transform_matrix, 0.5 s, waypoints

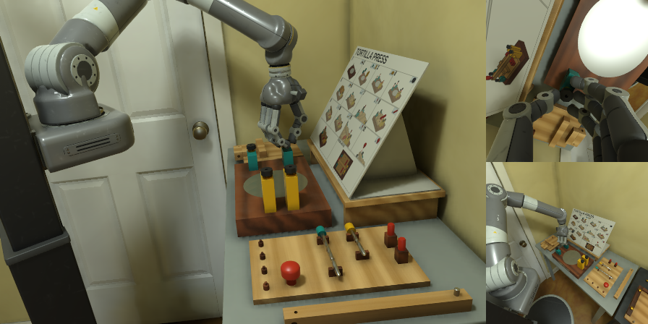R 562 -140 121, 0 0 -100, -99 17 0, 23, tips 0 -24 176, 30 14 175, 0 22 178, -30 12 176. Base. Camera -100 -926 461, 51 78 -36, 81 -58 -11
matrix: -0.166 -0.986 0.001 0.562 -0.986 0.166 -0.002 -0.140 0.002 -0.001 -1.000 0.121; gripper: 0.023; thumb: 0.000 -0.024 0.176; index: 0.030 0.014 0.175; middle: 0.000 0.022 0.178; ring: -0.030 0.012 0.176
base: 0.000 0.000 0.000

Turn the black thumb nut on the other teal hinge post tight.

matrix: 0.512 -0.859 -0.005 0.561 -0.859 -0.512 -0.001 -0.141 -0.002 0.005 -1.000 0.122; gripper: 0.038; thumb: 0.000 -0.033 0.176; index: 0.030 0.027 0.178; middle: 0.000 0.029 0.178; ring: -0.030 0.027 0.178
